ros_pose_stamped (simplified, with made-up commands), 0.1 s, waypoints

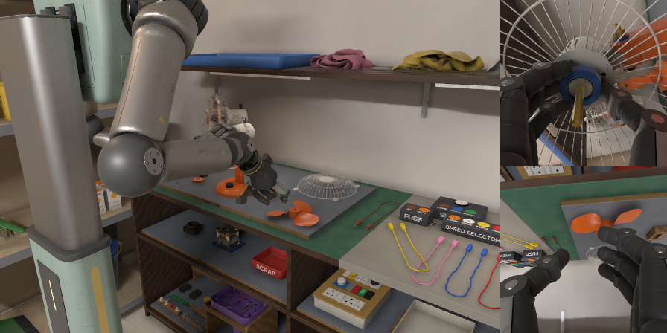R 350 -279 945, 65 0 -76, 0 100 0, 29, tips 0 -24 145, 23 23 147, 0 22 147, -23 23 147. L 557 100 1017, 100 2 3, 2 47 -88, 39, tips 0 26 144, 23 -21 145, 0 -31 147, -23 -20 145. Base. Camera -455 -885 1369, 72 62 -31, 65 -76 -2
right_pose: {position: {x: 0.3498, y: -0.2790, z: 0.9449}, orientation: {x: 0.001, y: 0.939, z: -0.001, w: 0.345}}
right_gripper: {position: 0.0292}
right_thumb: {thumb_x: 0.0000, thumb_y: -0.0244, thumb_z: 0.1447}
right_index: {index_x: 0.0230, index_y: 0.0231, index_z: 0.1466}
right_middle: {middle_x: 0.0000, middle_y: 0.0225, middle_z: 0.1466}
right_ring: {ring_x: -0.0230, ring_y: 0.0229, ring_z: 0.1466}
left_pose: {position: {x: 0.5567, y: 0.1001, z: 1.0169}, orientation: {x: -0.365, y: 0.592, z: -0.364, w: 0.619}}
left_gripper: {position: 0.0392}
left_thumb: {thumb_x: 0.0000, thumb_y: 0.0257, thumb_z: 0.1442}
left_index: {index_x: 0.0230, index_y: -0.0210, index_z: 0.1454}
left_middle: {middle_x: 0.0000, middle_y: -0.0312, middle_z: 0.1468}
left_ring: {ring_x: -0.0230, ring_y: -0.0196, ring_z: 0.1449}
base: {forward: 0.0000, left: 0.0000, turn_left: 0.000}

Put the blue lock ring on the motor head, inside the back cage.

right_pose: {position: {x: 0.3500, y: -0.2788, z: 0.9447}, orientation: {x: 0.001, y: 0.938, z: 0.002, w: 0.345}}
right_gripper: {position: 0.0298}
right_thumb: {thumb_x: 0.0000, thumb_y: -0.0245, thumb_z: 0.1446}
right_middle: {middle_x: 0.0000, middle_y: 0.0220, middle_z: 0.1465}
right_ring: {ring_x: -0.0230, ring_y: 0.0231, ring_z: 0.1460}
left_pose: {position: {x: 0.5582, y: 0.1019, z: 1.0175}, orientation: {x: -0.148, y: 0.686, z: -0.147, w: 0.697}}
left_gripper: {position: 0.0249}
left_thumb: {thumb_x: 0.0000, thumb_y: 0.0036, thumb_z: 0.1366}
left_index: {index_x: 0.0230, index_y: -0.0121, index_z: 0.1422}
left_middle: {middle_x: 0.0000, middle_y: -0.0089, middle_z: 0.1416}
left_ring: {ring_x: -0.0230, ring_y: -0.0128, ring_z: 0.1431}
base: {forward: 0.0003, left: 0.0006, turn_left: 0.000}
